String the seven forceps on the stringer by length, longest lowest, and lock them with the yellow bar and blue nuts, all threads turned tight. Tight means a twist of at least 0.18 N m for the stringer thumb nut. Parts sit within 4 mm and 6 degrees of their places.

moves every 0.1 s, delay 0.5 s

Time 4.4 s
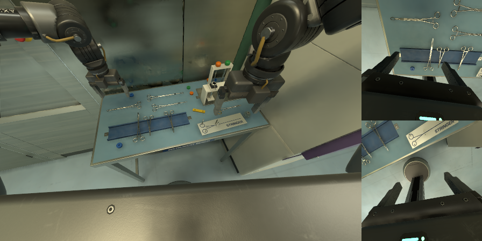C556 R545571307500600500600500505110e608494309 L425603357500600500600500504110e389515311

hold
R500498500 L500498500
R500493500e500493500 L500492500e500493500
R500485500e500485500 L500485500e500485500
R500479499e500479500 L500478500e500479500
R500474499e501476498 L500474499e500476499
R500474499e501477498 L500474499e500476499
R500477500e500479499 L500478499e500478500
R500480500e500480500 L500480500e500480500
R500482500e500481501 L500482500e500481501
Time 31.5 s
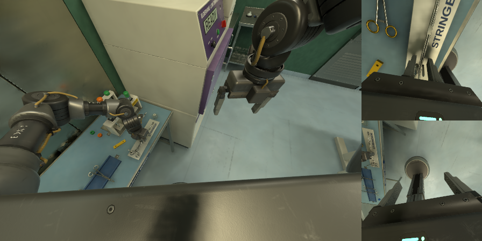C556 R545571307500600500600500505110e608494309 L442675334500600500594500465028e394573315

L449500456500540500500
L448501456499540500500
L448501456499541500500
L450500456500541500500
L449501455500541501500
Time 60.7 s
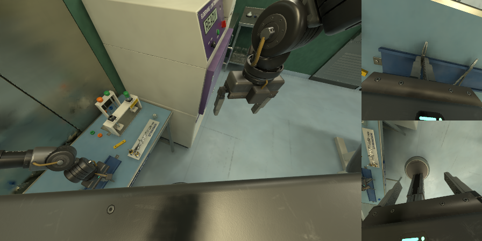C556 R545571307500600500600500505110e608494309 L402679278500600500460500408008e353570271

L509467512500490500500
L517467524500480500500
L526473538499470500500e520489547
L532483547499463500500e530492557
L534489551499460500500e535493556
L534491550500460500500
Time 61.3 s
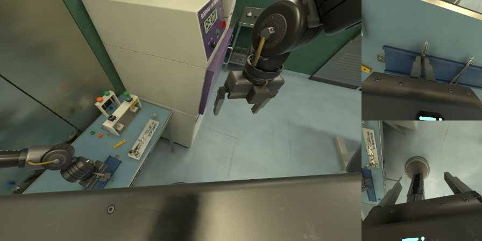C556 R545571307500600500600500505110e608494309 L403673278500600500463500407008e352566271

L534492549500460500500
L534494549500459500500
L535497549500458500500
L534499548501460500500
L529501542501466500500
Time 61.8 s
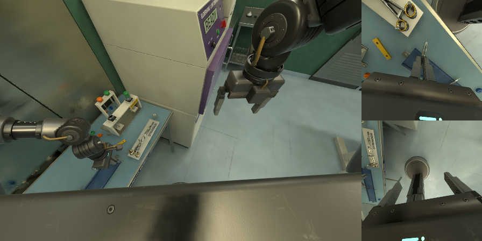C556 R545571307500600500600500505110e608494309 L418661300500600500522499402008e367561296

L523504533500473500500e528503518
L514507521500482500500
L507509512501490500500
L503507505501495500500
hold
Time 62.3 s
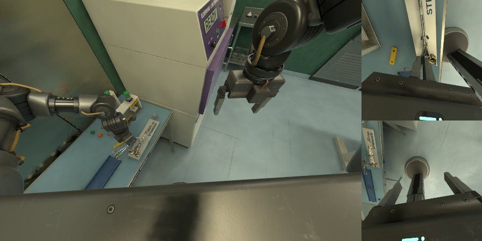C556 R545571307500600500600500505110e608494309 L436659326500600500582500443008e386562313

hold
hold
hold
L500502499
L500506500
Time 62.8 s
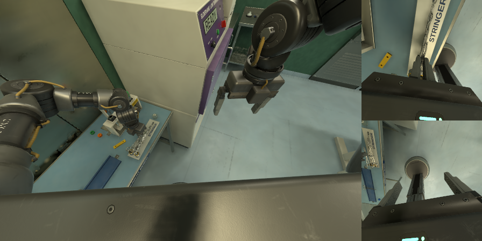C556 R545571307500600500600500505110e608494309 L442663334500600500593500464008e392564317

L500512500
L500516500
L500517500
L500516500
L500510500
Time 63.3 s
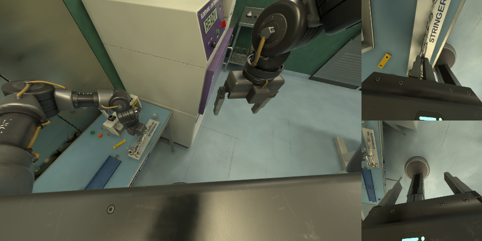C556 R545571307500600500600500505110e608494309 L442664334500600500593500464008e392565317

L500504499
hold
hold
L500500500500500500520
hold
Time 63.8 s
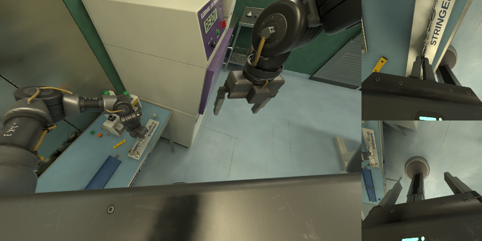C556 R545571307500600500600500505110e608494309 L442672334500600500593500464008e394571316

hold
hold
L500491500
L500477499
L490471491500506500500
L473474475500516500500e469477486
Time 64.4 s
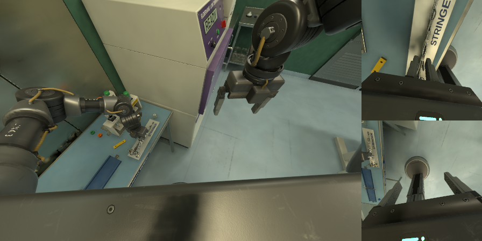C556 R545571307500600500600500505110e608494309 L442672334500600500593500464028e394571316

L460484461499524500500
L453493454499529500500
L454500449500531500500
L457503445500531500500
L463504443500531500500
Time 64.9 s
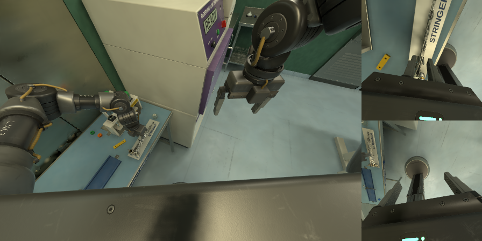C556 R545571307500600500600500505110e607494309 L439663331500600500591500458028e386563313

L467505442500531500500e464499450
L469506439499532500500
L471506438500532500500
L472507437500531500500
L473507436500531500500
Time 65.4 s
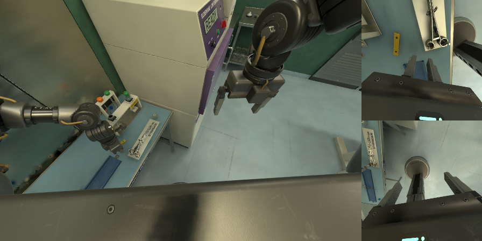C556 R545571307500600500600500505110e608494309 L414661303500600500551500414028e363561291

L474507437500531500500
L475507440500530500500
L480509450500526500500
L486512467500518500500
L492511483500510500500
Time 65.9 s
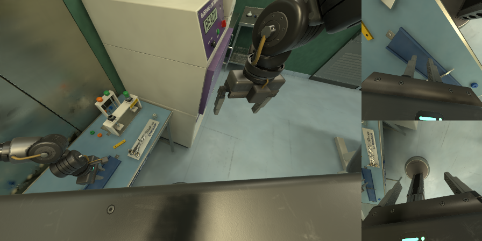C556 R545571307500600500600500505110e608494309 L398665270500600500496500400028e347560258

L497505495500504500500
hold
hold
hold
hold
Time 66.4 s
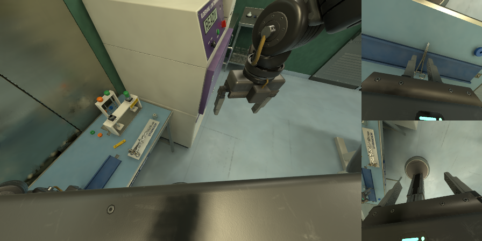C556 R545571307500600500600500505110e608494310 L388670248500600500459500409028e343555236

L506510498
L510519497501501500500
L508521498e504521513
L503518499e503516507
L501510499
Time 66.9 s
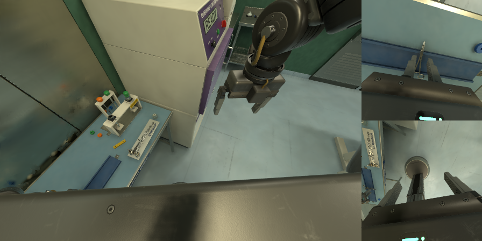C556 R545571307500600500600500505110e608494309 L388670247500600500458500409028e343555235

L500503500500500500500
hold
L500500500500500500472
hold
hold
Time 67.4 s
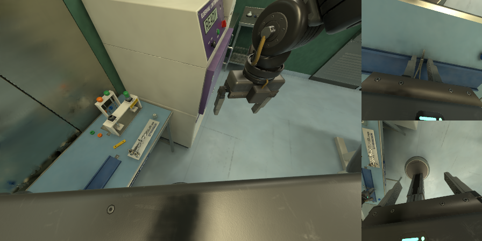C556 R545571307500600500600500505110e608494309 L391679246500600500458500409028e344563241

hold
hold
hold
hold
hold
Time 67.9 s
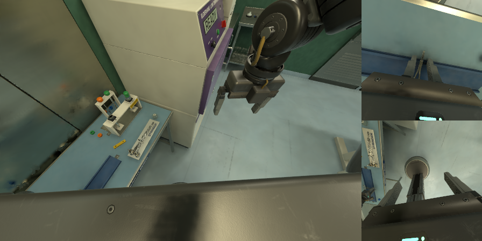C556 R545571307500600500600500505110e608494309 L391679246500600500458500409012e344563241

L500486500
L501473503500499500500
L506466517500492500500
L510467535500484500500
L512475550499477500500
L514484559499473500500
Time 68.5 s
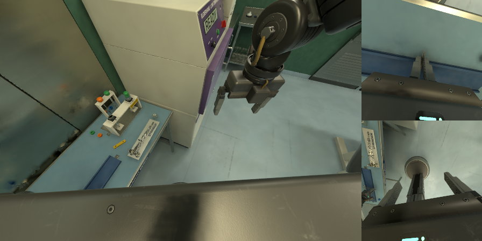C556 R545571307500600500600500505110e608494309 L391677246500600500458500409008e344561240

L519490562499471501500
L524492561500471501500
L529494558500470501500e523512569
L532495555500470500500e528506566
L535497554500470500500
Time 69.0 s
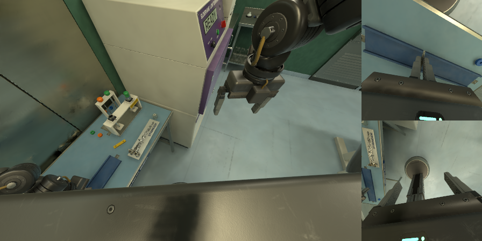C556 R545571307500600500600500505110e608494309 L396663265501600500487500401008e345560249

L537498553500470500500
L538499551500470500500
L539499550500470500500e540498549
L540499551500470500500e542493547
L538500549501471500500e542495540
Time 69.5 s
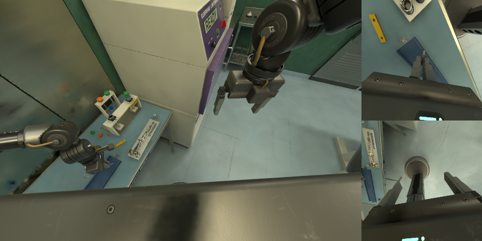C556 R545571307500600500600500505110e608494309 L414660299500600500546500411008e358566283

L534501542501475500500
L528502535501480500500
L518507523500486500500
L510510513500492500500
L503507505
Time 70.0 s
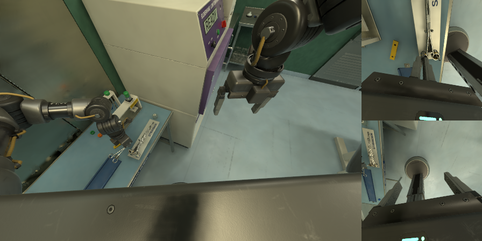C556 R545571307500600500600500505110e608494309 L433660323500600500582500443008e380565308

L500503501501499500500
hold
hold
hold
L501502500499500499500
